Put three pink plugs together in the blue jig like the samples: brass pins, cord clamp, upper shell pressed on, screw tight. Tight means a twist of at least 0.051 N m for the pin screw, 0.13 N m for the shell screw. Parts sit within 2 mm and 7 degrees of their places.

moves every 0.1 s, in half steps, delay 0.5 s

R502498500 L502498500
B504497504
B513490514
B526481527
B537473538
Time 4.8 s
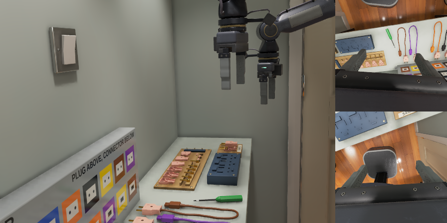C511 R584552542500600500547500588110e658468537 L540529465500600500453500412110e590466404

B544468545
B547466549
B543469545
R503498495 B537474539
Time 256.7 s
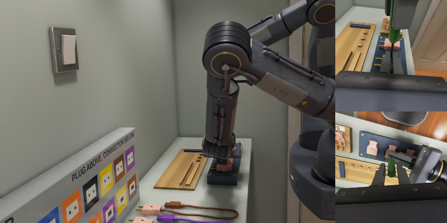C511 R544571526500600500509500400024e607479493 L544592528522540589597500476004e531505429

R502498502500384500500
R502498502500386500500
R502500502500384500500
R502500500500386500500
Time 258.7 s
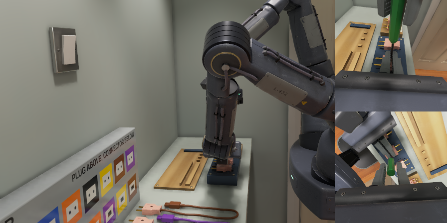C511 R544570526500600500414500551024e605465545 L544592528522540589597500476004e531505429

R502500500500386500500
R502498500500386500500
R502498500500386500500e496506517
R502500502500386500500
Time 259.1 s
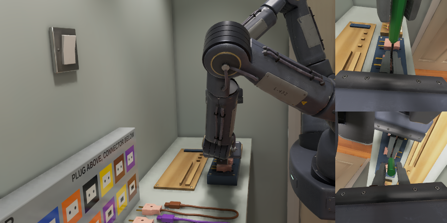C511 R544570526500600500405500470024e603466550 L544592528522540589597500476004e531505429

R502500500500390500476
R502498500498432500500
R502498500498476500500
hold
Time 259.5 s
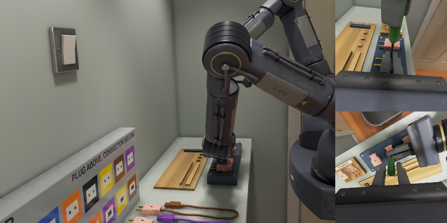C511 R544570526500600500458500409024e602468555 L544592528522540589597500476004e531505429

hold
hold
R502500500500508500500
R502502500500548500500
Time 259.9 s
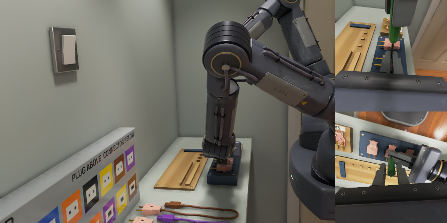C511 R544570526500600500508500400015e601469558 L544592528522540589597500476004e531505429

R502504500500592500500
R502506500500616500500
R502506500502620500500e504492470 L502500500500500500510
R502506500500620500500
R504506499500620500500
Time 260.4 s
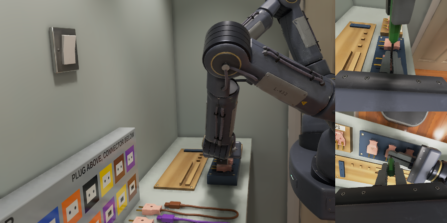C511 R544570526500600500503500400015e601468558 L544592528522540589597500476004e531505429

R504506499500620500500
R502506500500622500500 L502502500
R502506500500622500500e502494465 L502504502
R502506500500620500500 L502506502
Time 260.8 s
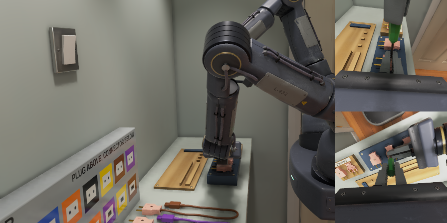C511 R544570526500600500429500429015e603467553 L544592528522540589597500476004e531506429

R504506499500622500500 L502506500
R504506499500620500500
R504506499498620500500e504498462
R502506500498624500500 L502502500
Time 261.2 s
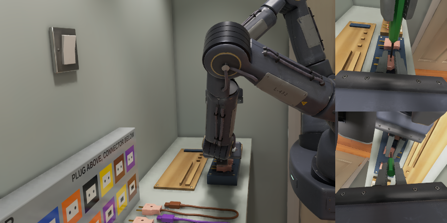C511 R544570526500600500400500508015e604466547 L544592528522540589597500476014e531506429

R502506500500620500500
R502506500500622500500
R502506500500620500500e505504450 L500502500498500500500
R502506500500620502500
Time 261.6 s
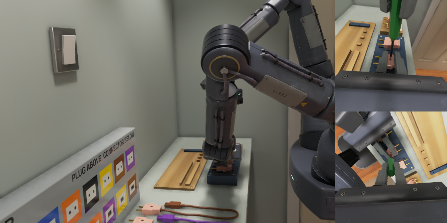C511 R544570526500600500442500582015e605465540 L544593528522539589597500476014e530507429

R502506500500620502500
R502506500500622502500
R502506500500622500500
R502506500500622500500e501516432
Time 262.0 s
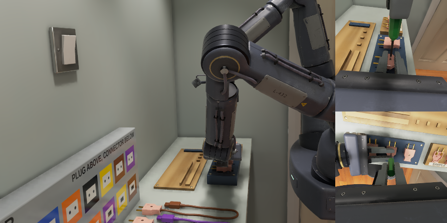C511 R544570526500600500526500597015e606465531 L545593528523539589597500476014e530507429

R502506500500622502500
R504506499500620502500
R502506500500620502500
R502506500500614500500
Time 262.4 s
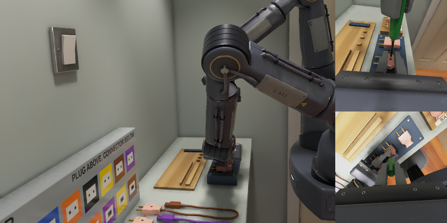C511 R544570526500600500590500543015e608467520 L544593528523540589597500476014e530507429

R502504500500574500500
R502504500500532502500
hold
hold
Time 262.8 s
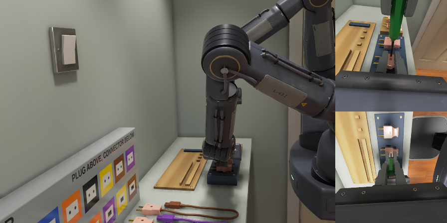C511 R544570526500600500591500459015e608471507 L544593528523540589597500476014e530507429

R502504502500534500500
R502504502500566500500
R502506500500582500500
R502504500500578502500e493532452
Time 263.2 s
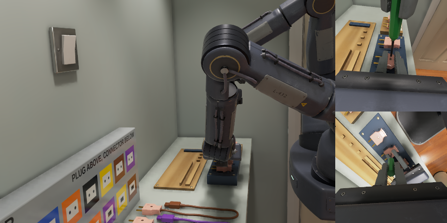C511 R544570526500600500566500425015e608473502 L544593528523540589597500476014e530507429

R502504500500550502500
hold
R502504502500506500500
hold
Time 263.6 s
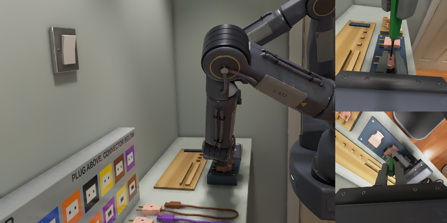C511 R544570526500600500541500409015e607477496 L544593528523540589597500476014e530507429

hold
R502502500500496500500
R502500500500490500500
R502498502500490500500
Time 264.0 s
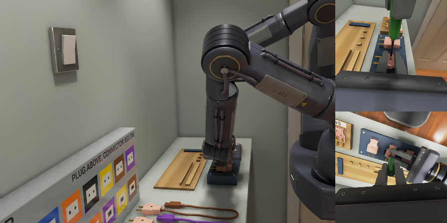C511 R544570526500600500514500401015e607479492 L544593528523540589597500476014e530507429

R502496502498492500500
R502494502498494500500
R502494502500494500500 L502500502498500500522
R502490500500490500500 L502498502
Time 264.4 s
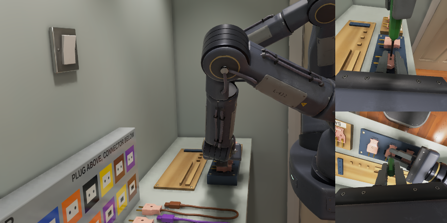C511 R544570526500600500515500401015e607479493 L544593528523540589597500476014e530507429

R502488500500482502500 L502492500
R502490500500468502500 L500484492
R504492499500450500500 L497480478
R502494500500424500500 L492486453
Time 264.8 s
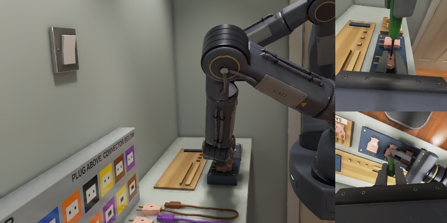C511 R544570526500600500521500402015e607478494 L544593528523540589597500476014e530507429

R502494498500404500500 L488494435
R501494496500396500500 L488498437
R501494494500392500500 L489498451
R501496494500392500500 L496498474
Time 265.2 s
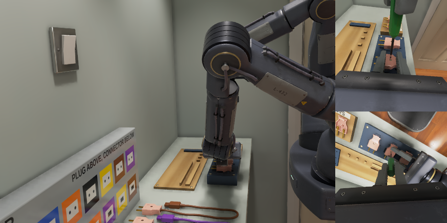C511 R544568526500600500538500408015e609475498 L544591526522540589597500476036e532503428

R498496492500392500500e498484548
R498494490500390500500e496488546
R499494488500390500500e494488548
R500496490500392500500e494490546
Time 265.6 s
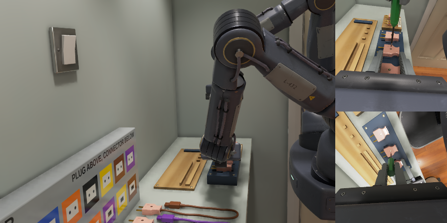C511 R544567525500600500589500454015e610469510 L541590514522540589597500476036e537499422

R499496488500390500500e491494543
R499496488500390500500e490496539
R499496486500390500500
R499496486500392500500
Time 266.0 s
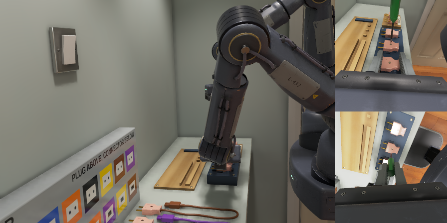C511 R543566523500600500595500531015e610466520 L541590512522540589597500476036e537499421

R499498486500392500500
R499498486500390500500
R499498486500392500500
R499496486500392500500e486504520
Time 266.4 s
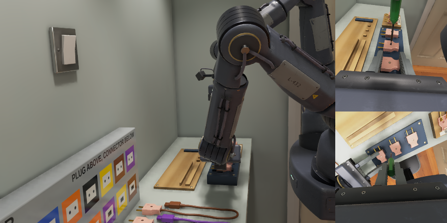C511 R543565520500600500543500590015e608465529 L541590512522540589597500476036e537499421

R499496486500392500500e487504517
R499498486500390500500e486504520
R499500488500392500500e484504520
R500500490500392500500e484506520
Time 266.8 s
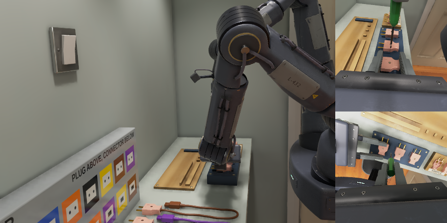C511 R542565517500600500466500594015e606465536 L541590512522540589597500476036e537499421

R500500490500392500500e484506520
R500500490500394500500e484506520
R500500490500392500500e484506518
R500500492500388500500e484508520
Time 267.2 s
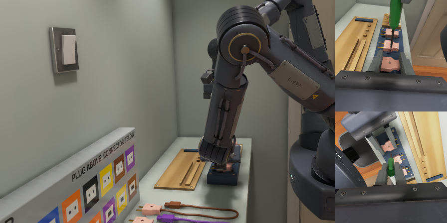C511 R541565514500600500409500541015e603466540 L541590512522540589597500476036e537499421

R501502494500392500500e486508520
R501502496500390500500
R502502498500396500500
R502502500498418500500
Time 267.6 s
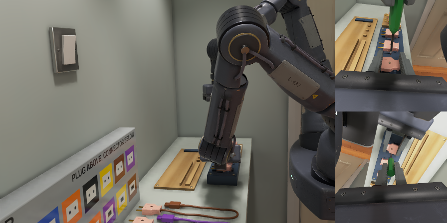C511 R540565512500600500407500463015e600467544 L541590512522540589597500476036e537499421

R502502502498448500500
R502502500500476500500
R502500500
hold
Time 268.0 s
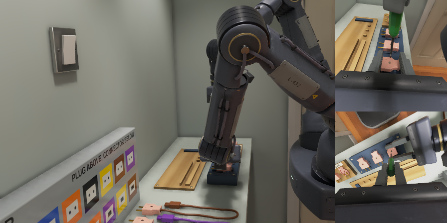C511 R540565511500600500461500408015e597469549 L541590512522540589597500476036e537499421

hold
hold
R504508499500480502500 L500502500500500500476
R506516499500464502500 L500506498
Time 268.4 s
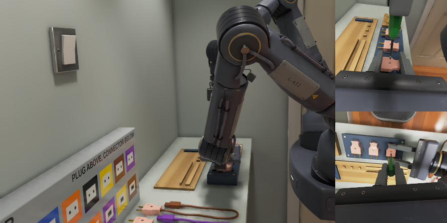C511 R540566510500600500493500400015e596469550 L541590512522540589597500476036e537499421

R504516499500474502500 L500506498500498502500
R502510500
R502506502 L502500500500500500473
R502502502500500500500 L502500502
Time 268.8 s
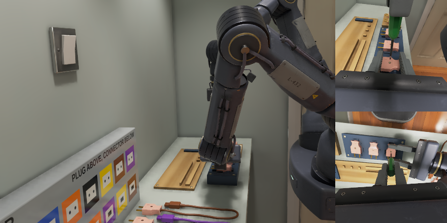C511 R540567510500600500498500400015e596469550 L541590512523540589597500476036e537499421

hold
L502500500500500500497
R504502499
R502504502 L500502502
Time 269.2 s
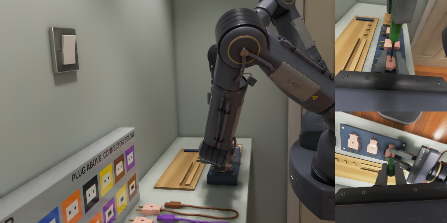C511 R540569510499600500510500401015e594470551 L540591512522540589597500476005e536500421

R502506502 L500502502500500500500
R503506503 L501502504
hold
R503506505 L501502506
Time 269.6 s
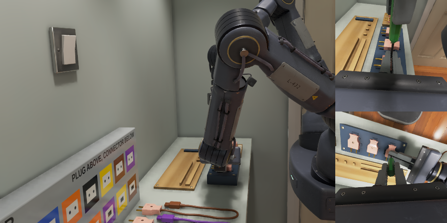C511 R540570510499600500510501401015e594470551 L540591512522540589597500476003e536500421

hold
R503506505 L501502506
R503506505 L501502506
hold
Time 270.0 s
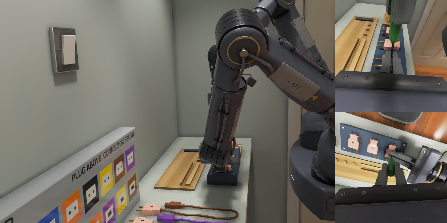C511 R540570510499600500510500401015e594470551 L540591512522540589597500476003e536500421

R503506503500502500500
R502506502500504500500 L500502502
R504508499500508500500
R504506499500514500500 L502502500
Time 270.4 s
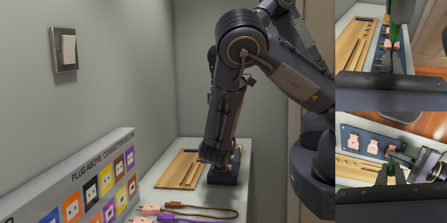C511 R540570511499600500510500401015e594470551 L540591512522540589597500476003e536500421

R503506497500526500500
R504508499500536500500e500496484
R504506499500526500500e501498485
L502502500498498500509
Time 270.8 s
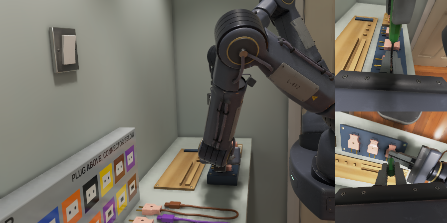C511 R540570511499600500508500400015e594470551 L540591512522540589597500475003e536501421

R502506500500504498500
hold
hold
hold
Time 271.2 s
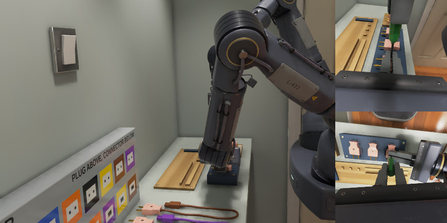C511 R540570510499600501490501401015e595469549 L540591512522539589597501476003e536501421

hold
R504508499498548500500
R504508499498596500500
R504506499500616500500
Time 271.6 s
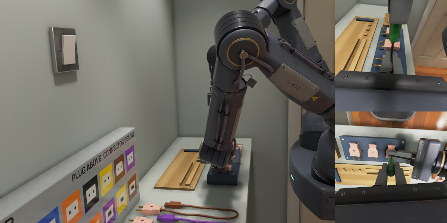C511 R540570510499600501488501401015e595470548 L540591512521539589597500476004e536501421

R502508498500620500500
R502508498498618500500e508494461
R502508500498622500500
R502508500498622500500
R500508500498620500500
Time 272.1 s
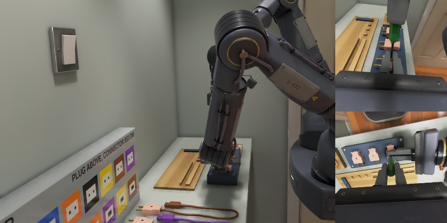C511 R540570510499600501447500415015e596469545 L540591512521540589597500476004e536501421

R500508500498620500500
R500508500498618500500e507500459
R500508500498620500500e511502457
R500508500498622500500e511502457
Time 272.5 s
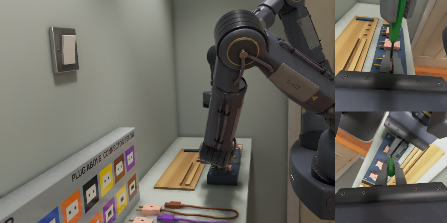C511 R540570510500600501401500484015e598467538 L540592512521540589597500476004e536501421

R500508500498620502500
R500508502500620502500
R500508502500622502500
R500508502498622502500
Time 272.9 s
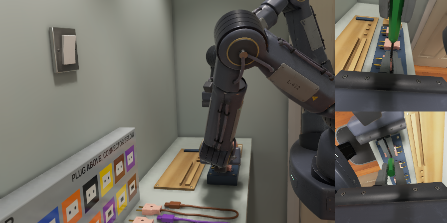C511 R540570510501600501423500564015e601467530 L540592512521540589597500476004e536501421

R503508503498622502500e513510446
R503508503500616502500
R502506502500590502500
R502506502500560502500
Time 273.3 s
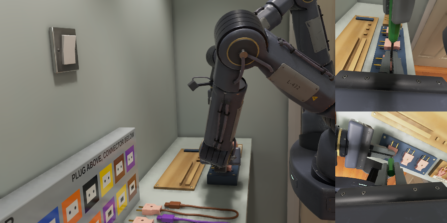C511 R540570510501600500497500600015e603468522 L540592512521540589597500477004e536501421

R500506502500544502500
R500506502500542500500
R500506502500540502500
R502506502500546502500
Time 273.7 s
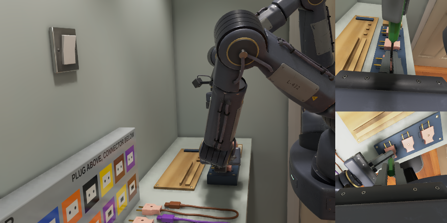C511 R540570511501600499572500569015e606469512 L540592512521540589597500477004e536501421

R502508502500574502500
R502508502500602502500e508526443
R504508501502614502500e510532434
R504508501502618500500e508536435
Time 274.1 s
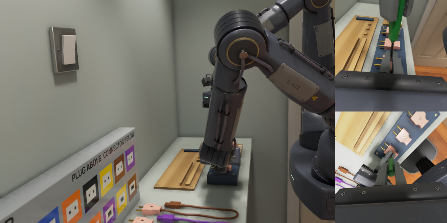C511 R540570511501600499590500543015e607470509 L540592512521540589597500477004e536501421

R504508501500618500500e504540436
R504506501500622500500
R504508499502620500500
R504508499502610500500
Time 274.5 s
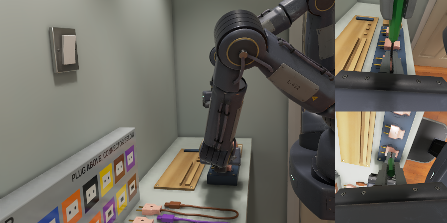C511 R540570511500600499599500486015e609474499 L540592512521540589597500477004e536501421

R504506499500572500500
R504506501500530500500
hold
hold
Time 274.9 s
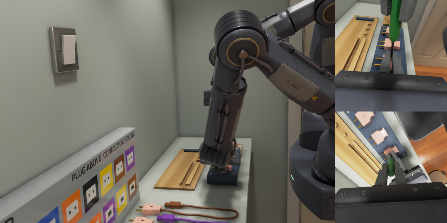C511 R540570511499600499555500416015e610482487 L540592512521540589597500476004e536501421

hold
hold
L502498502
L503498503
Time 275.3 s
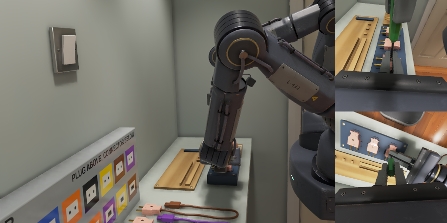C511 R540570510499600500516500401015e610486483 L540592512521540589597500476004e536501421

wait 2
R502506502500492500500 L503500503
R502508502500484500510
R502508502500486500509
L502502502
hold
